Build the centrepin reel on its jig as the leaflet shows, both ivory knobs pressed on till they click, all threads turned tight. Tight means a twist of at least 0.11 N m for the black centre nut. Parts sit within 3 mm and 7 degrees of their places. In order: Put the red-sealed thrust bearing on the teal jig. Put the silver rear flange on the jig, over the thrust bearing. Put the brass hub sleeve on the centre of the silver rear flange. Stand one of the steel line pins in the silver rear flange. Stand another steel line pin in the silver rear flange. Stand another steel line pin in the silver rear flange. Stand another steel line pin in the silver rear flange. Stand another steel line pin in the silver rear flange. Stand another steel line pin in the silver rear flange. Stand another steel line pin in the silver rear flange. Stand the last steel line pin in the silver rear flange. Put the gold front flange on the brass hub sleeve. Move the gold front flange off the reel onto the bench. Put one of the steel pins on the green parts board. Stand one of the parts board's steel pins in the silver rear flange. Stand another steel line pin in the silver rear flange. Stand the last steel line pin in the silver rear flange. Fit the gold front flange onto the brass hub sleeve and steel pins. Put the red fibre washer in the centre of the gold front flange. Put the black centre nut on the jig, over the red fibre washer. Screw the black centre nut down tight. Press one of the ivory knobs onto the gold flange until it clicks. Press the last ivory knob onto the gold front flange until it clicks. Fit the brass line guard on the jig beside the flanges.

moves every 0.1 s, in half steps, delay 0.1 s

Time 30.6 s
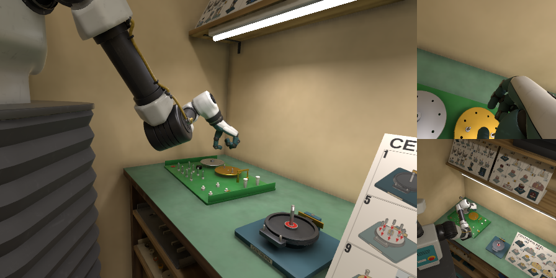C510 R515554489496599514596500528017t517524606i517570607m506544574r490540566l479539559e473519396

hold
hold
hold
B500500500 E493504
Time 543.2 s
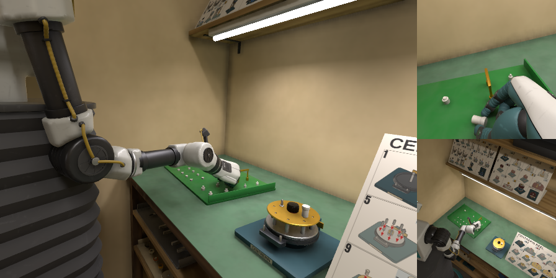C510 R517574455496571570600500506006t516532624i515561625m507544569r490541562l478540556e435531366

R500500500499500516500
R500500500500500514500
hold
R497500501
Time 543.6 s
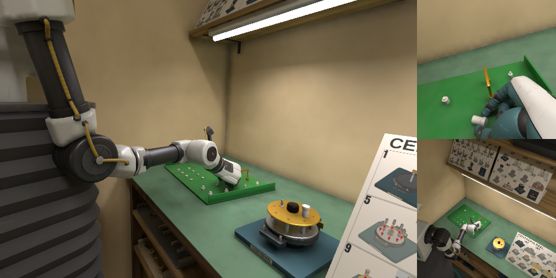C510 R517574455490570571600508506006t516531624i515561625m507544569r490541562l478540556e437531366

hold
Ri500501499
Rt499505500i500496500m500499505r500499504l501499504
Ri500497500
Rt499505500r500500503
Rt500503499
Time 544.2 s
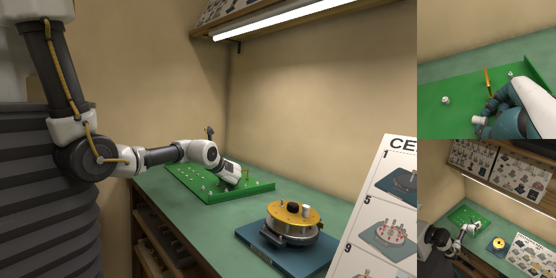C510 R517574455490570570600508506003t515534625i515560626m507543573r490540565l479539559e437531367

Rt500507498i501493498m500500499r500500499l500500499
Rt501510496i502489496m500500497r500500497l500500497
Rt501510497i502488496l501500497
Rt501511496i502488496m500500497r500500497l501501497
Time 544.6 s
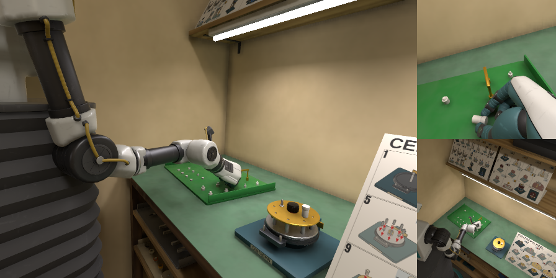C510 R517574455490570570599508506001t515535624i516559625m507543572r490540564l479539557e437531367

Rm500500497r500500497
Rm500500497l500500498
Rm500500497r500500497l500500498
Rt500510497i501490497m500500497l500500498
